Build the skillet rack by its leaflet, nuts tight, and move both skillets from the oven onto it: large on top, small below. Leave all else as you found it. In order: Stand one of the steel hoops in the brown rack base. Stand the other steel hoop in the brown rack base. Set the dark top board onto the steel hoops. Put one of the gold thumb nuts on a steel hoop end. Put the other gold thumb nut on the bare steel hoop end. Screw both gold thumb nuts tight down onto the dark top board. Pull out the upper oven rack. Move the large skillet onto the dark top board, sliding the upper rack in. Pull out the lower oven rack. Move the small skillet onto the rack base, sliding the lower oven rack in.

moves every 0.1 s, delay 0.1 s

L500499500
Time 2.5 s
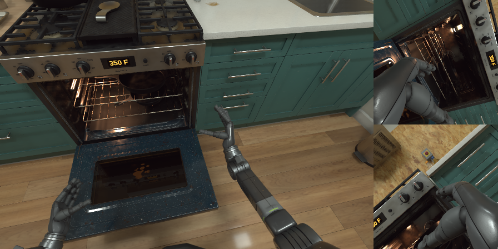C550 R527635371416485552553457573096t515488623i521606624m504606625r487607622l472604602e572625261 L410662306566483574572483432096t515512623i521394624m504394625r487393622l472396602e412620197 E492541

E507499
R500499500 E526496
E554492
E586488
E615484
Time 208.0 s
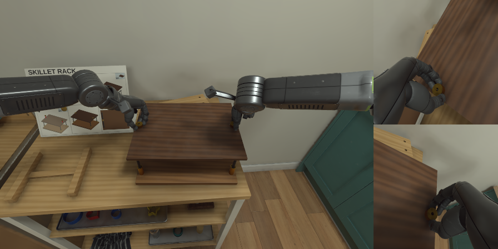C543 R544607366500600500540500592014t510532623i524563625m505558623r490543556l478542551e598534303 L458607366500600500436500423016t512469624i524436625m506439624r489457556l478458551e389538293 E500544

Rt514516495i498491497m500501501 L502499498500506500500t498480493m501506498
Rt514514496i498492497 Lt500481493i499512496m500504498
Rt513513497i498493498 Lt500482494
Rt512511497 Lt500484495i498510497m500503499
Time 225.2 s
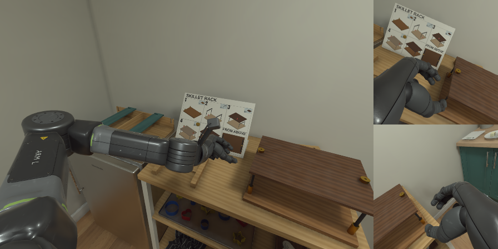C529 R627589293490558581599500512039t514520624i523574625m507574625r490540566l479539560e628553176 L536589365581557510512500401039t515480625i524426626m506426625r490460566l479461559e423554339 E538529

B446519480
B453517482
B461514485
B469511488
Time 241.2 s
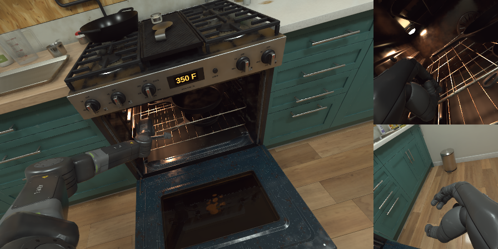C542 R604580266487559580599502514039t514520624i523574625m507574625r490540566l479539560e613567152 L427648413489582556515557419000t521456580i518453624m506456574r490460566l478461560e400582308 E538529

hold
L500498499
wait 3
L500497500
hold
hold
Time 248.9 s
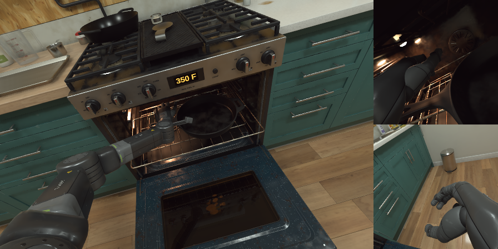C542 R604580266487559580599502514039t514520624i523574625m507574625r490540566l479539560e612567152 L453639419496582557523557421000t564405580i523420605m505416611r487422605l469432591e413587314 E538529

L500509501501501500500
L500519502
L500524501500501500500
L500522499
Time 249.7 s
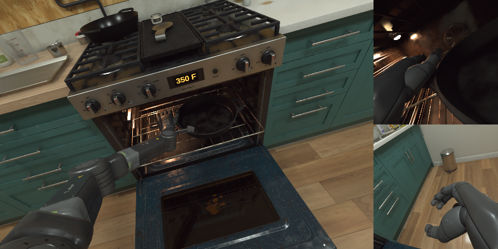C542 R604580266487559580599502514039t514520624i523574625m507574625r490540566l479539560e612567152 L453653418497582558522557421000t564405580i523420605m505416611r487422605l469432591e418594313 E538529

L501503495
hold
hold
Li499513493m500514492r501514492
hold
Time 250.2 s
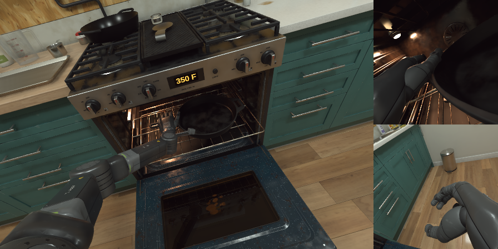C542 R604580266487559580599502514039t514520624i523574625m507574625r490540566l479539560e612567152 L453653417497582558522557421000t564405580i523420605m505416611r487422605l469431591e418594312 E538529

Li499512492m500514492r501513492
Li500510491m500512490r500511490
Li500509491m500511490r500509490
Li500508490m500509489r500508489
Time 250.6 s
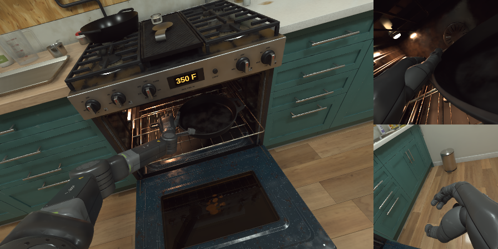C542 R604580266487559580599502514039t514520624i523574625m507574625r490540566l479539560e612567152 L453653417497582558522557421000t564405580i522437593m504435598r487440593l469431591e418594312 E538529

Li500506490m501507489r500506489
Li500506490m501506489r500506489
Li500506490m501507488r500500502
Lm500507488
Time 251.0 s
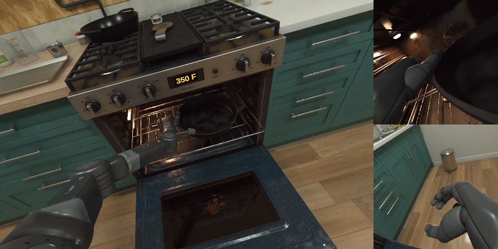C542 R604580266487559580599502514039t514520624i523574625m507574625r490540566l479539560e612567152 L453653418496582558522557421000t564405580i522445581m505445584r488448579l469431591e418594312 E538529

L500501498i500499502m500506488
Li500500499m499500500r500500499l500505496
Lm500500499r500501498
Li500501498m500500499l500505497
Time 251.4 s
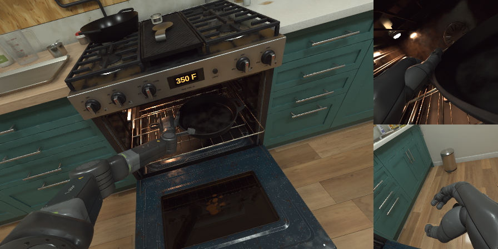C542 R604580266487559580599502514039t514520624i523574625m507574625r490540566l479539560e612567152 L453653417497582557522557421000t564405580i522447579m505450575r488446585l469434589e418594312 E538529

Li500501498m500500498r500502497l501504498
Li500501497m500500497l501504497
Lr500502497l501504497
Li500501497m500500497r500502497
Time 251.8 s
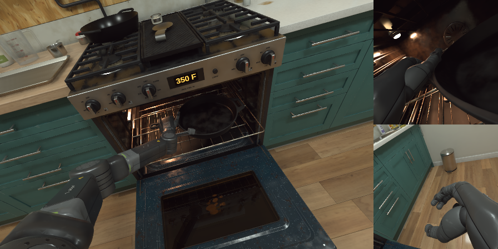C542 R604580266487559580599502514039t514520624i523574625m507574625r490540566l479539560e612567152 L453653417496582557522557421000t564405580i522448576m505450572r488448582l470439584e418594312 E538529

Li500501497m500500497l500503499
Li500501497m500500497r500501497l500502499
Li500501497m500500497r500501497
Li500501497m500500497r500501497
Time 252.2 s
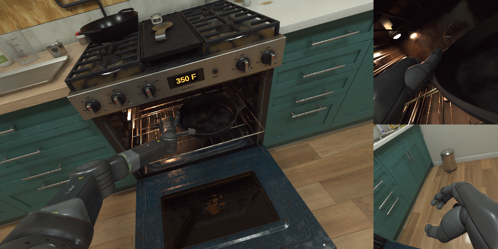C542 R604580266487559580599502514039t514520624i523574625m507574625r490540566l479539560e612567152 L453653417496582557522557421000t564405580i522449575m505451570r488450579l470440584e418594312 E538529

Li500501497m500500497r500501497l500502499
L500500499501500498500i500501497m500500497r500501497
L500496501502499494500i500501497m500500497r500501497
L500493502503498489500i500501497m500500497r500501497l500502499
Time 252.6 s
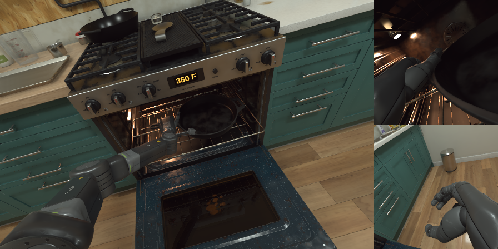C542 R604580266487559580599502514039t514520624i523574625m507574625r490540566l479539560e612567152 L453653418497581558523557421000t564405580i522451574m505452569r488451575l470441583e418594312 E538529

L500489503504497485500i500501496m500500496r500501497
L500487504504497484500t496498499r500501497e496497500
L499485505504497483500t495497499r500501497l500502499
L499482505505497481500t494497499i501498493m500498495r500500497
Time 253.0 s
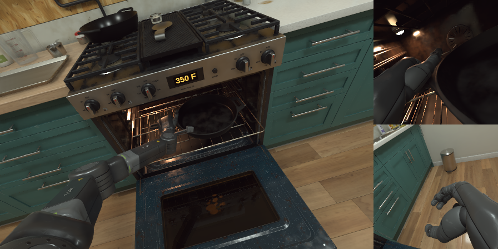C542 R603580266487559580599502514039t514520624i523574625m507574625r490540566l479539560e612567151 L454651418505579561532557424000t563404580i522456576m505455570r488452571l470440582e417594311 E538529

L500478504504497481500t495498499r500500497
L500473502504498481500t496498499i501497490m501497493r500500497l498504498
L501466499503498483500t497499499r500500497
L502462495503499483500t497499499i501495487
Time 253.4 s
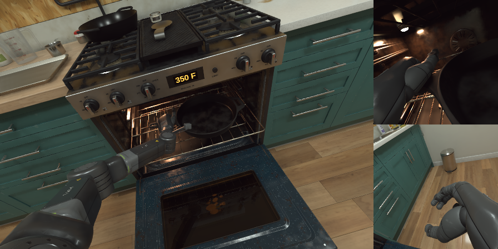C542 R603579265487559579599502514039t514520624i523574625m507574625r490540566l479539560e612566150 L453648418510576565539557427000t557401578i521460580m504459571r488452568l472438581e415593309 E538529

L504460493i501495486r500500497
L503455490502499481500l497505498
L502456490502499480500m501494491r500500497
L502462493502500479500i502494486r500500497
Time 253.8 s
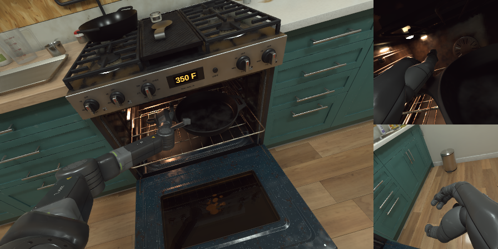C542 R603579265487559580599502514039t514520624i523574625m507574625r490540566l479539560e612566150 L454635415509575566540558429000t554400578i520463579m504460571r488453567l472438580e409588309 E538529

L503474496i502493486m501494491l497505498e492494499
Lr500500497e498498499
Li502493486e499499500
Ll498505498e499499500
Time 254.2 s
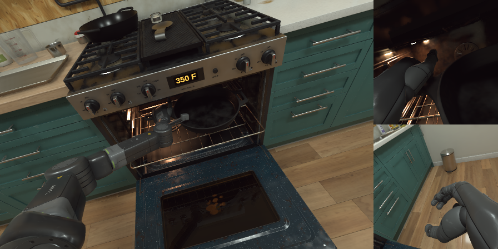C542 R604580265487559580599502514039t514520624i523574625m507574625r490540566l479539560e612566150 L455632415511574566540558429000t554400578i520464579m504461571r488454567l472438579e408587309 E538529

L500485498501499481500i502493485m501493491r500500497e497498501
R500499497 Le498498500
Ll497505498
L501485499
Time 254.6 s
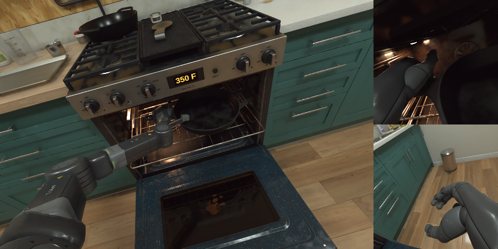C542 R603580265487559580599502514039t514520624i523574625m507574625r490540566l479539560e612566150 L454632414510574567540558429000t554400578i520465578m504461571r488454566l472438578e408587309 E538529

L502485494499498480500
L504484484496496478500i503493485m502493491l498505498
L506483473495495477500e487492496
L508483465496496478500e485492494
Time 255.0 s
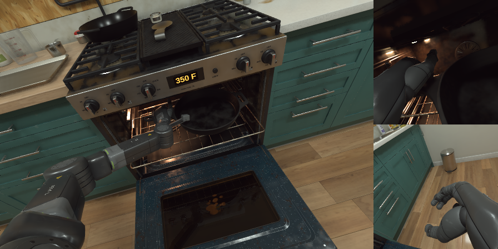C542 R603580265487559579599502514039t514520624i523574625m507574625r490540566l479539560e612566150 L455632409509576564545554429000t554400578i520464579m504461571r488455566l472439577e406586308 E538529

L510485459498497480500e484492492
L511487455l497504498e484492492
L512487452502499481500e483492491
L512486451i502493484m501493490e485493491
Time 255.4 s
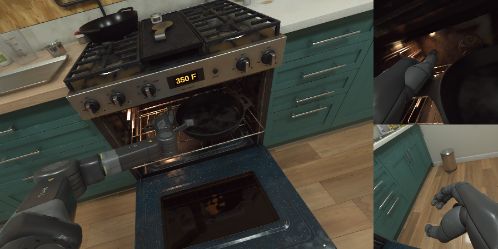C542 R603580265487559579599502514039t514520624i523574625m507574625r490540566l479539560e612566150 L459632391508578562548551429000t554400578i520464579m504462571r488455566l471439575e401585305 E538529

L512485451502499481500l498504498e487493492
L511485451502499481500e490494492
L511486451503499481500e492498491
L512486451503499481500r500500497l498504498e493500491
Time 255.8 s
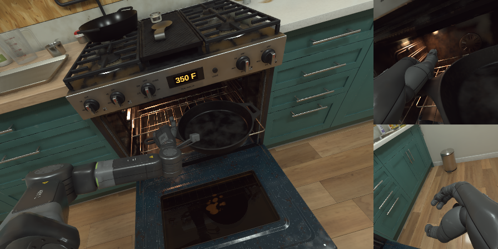C542 R603580265487559580599502514039t514520624i523574625m507574625r490540566l479539560e612566150 L462631374507578562549551430000t554400578i520464579m504462570r488455566l471439574e398585303 E538529

L513487451503499481500e495504491
L513487451503499481500e497507490
L513487451504498481500l498504498e498510490
L513487450e500513489
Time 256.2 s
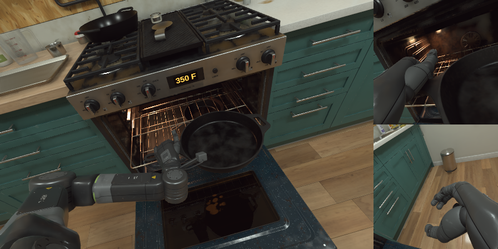C542 R603580265487559580599502514039t514520624i523574625m507574625r490540566l479539560e612567151 L466631355506579562550551430000t554400578i520464579m504462570r488455566l471439574e399591300 E538529

L513488451e502515487
L512490451503499481500r500499496e502521480
L511496458l498503498e501525471
L508505470504499480500e498522469
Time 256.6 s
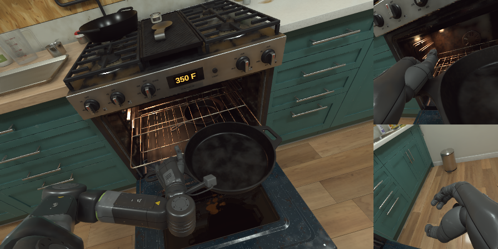C542 R603580265487559580599502514039t514520624i523574625m507574625r490540566l479539560e612567151 L470632334505578562552551431000t554400578i520465578m504462570r488455566l471440573e403601294 E538529

L506513483504499481500e495517471
L504518492r500500497l498503498e494513473
L502519497e494511473
L501518498e494509473
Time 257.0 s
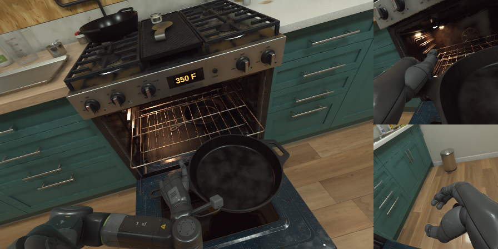C542 R603580266487559580599502514039t514520624i523574625m507574625r490540566l479539560e612567151 L471642331505578562552552432000t554400578i520465578m504462570r488455566l471439571e404609284 E538529

L501517499l499503498
L501516500
L501511504r500499496
L499504509l498503498
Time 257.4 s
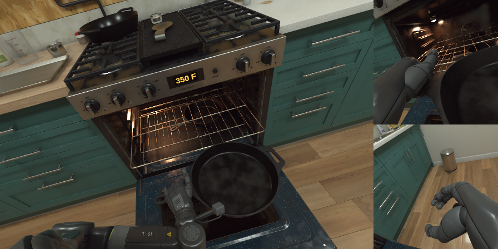C542 R603580266487559580599502514039t514520624i523574625m507574625r490540566l479539560e612567151 L471655332504578562552551432000t554400578i520465579m504462571r488456566l471439570e405613279 E538529

L498495515
L497489518
L497487519l499503498
L497487518
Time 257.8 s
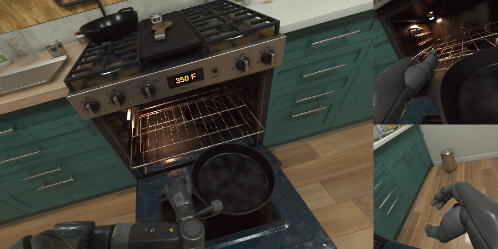C542 R603580266487559580599502514039t514520624i523574625m507574625r490540566l479539560e612567151 L469657339504578563552552432000t554400578i520465579m504462571r488456565l470439569e405611281 E538529

L497488520503499481500
L496488527l498503498
L494488535e493488511
L493488539i503491484m502492490e495488512
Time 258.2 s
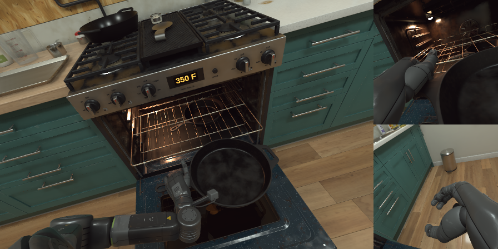C542 R603580266487559580599502514039t514520624i523574625m507574625r490540566l479539560e612567151 L468657349506577563551552431000t554400578i519467577m503463570r488456565l470439568e404609285 E538529

L492488540r500499496e496489512
L492488539l499503498e497490511
L492488539e498491511
L492487539e500491510
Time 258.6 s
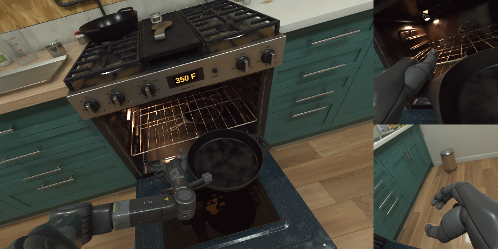C542 R603580265487559580599502514039t514520624i523574625m507574625r490540566l479539560e612567151 L464657365506577564551552432000t554400578i519467577m503463570r488456565l470439567e405606290 E538529

L493487539e501492510
L493487539i503491484e502493510
L493487534e502494509
L495486526e501495507
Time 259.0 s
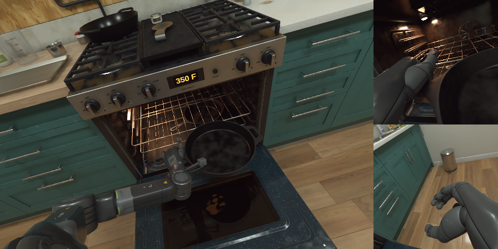C542 R603580265487559579599502514039t514520624i523574625m507574625r490540566l479539560e612567151 L462657379506577564551553432000t554400578i519467577m503463570r488456565l470439567e408604295 E538529

L496486519e500496505
L497487516e499497504
L498486512e498497503
Le497497501
